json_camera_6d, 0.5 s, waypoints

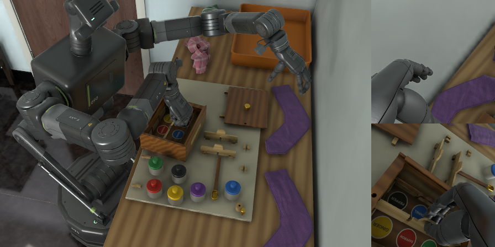R -36 -14 1317, -32 52 79, 86 51 1, 0, tips 15 39 124, 24 53 126, 6 54 125, -10 43 56, -22 42 51. L 340 -130 1254, 0 66 75, -85 -40 35, 96, tips 15 12 123, 21 -106 124, 4 -106 125, -13 -107 122, -28 -104 102. Camera 1074, 0 -66 -75
{"right": {"position": [-0.036, -0.014, 1.317], "rotation": [0.400, -0.684, 0.610, 0.860, 0.511, 0.008], "gripper": 0.000, "thumb": [0.015, 0.039, 0.124], "index": [0.024, 0.053, 0.126], "middle": [0.006, 0.054, 0.125], "ring": [-0.010, 0.043, 0.056], "little": [-0.022, 0.042, 0.051]}, "left": {"position": [0.340, -0.130, 1.254], "rotation": [-0.531, 0.633, -0.563, -0.848, -0.397, 0.352], "gripper": 0.096, "thumb": [0.015, 0.012, 0.123], "index": [0.021, -0.106, 0.124], "middle": [0.004, -0.106, 0.125], "ring": [-0.013, -0.107, 0.122], "little": [-0.028, -0.104, 0.102]}}

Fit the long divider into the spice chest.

{"right": {"position": [-0.052, -0.018, 1.321], "rotation": [0.400, -0.690, 0.603, 0.916, 0.305, -0.260], "gripper": 0.000, "thumb": [0.019, 0.057, 0.117], "index": [0.021, 0.041, 0.121], "middle": [0.005, 0.045, 0.120], "ring": [-0.011, 0.043, 0.056], "little": [-0.021, 0.041, 0.052]}, "left": {"position": [0.340, -0.130, 1.254], "rotation": [-0.530, 0.634, -0.563, -0.848, -0.396, 0.352], "gripper": 0.096, "thumb": [0.015, 0.012, 0.123], "index": [0.021, -0.106, 0.124], "middle": [0.004, -0.106, 0.125], "ring": [-0.013, -0.107, 0.122], "little": [-0.028, -0.104, 0.102]}}
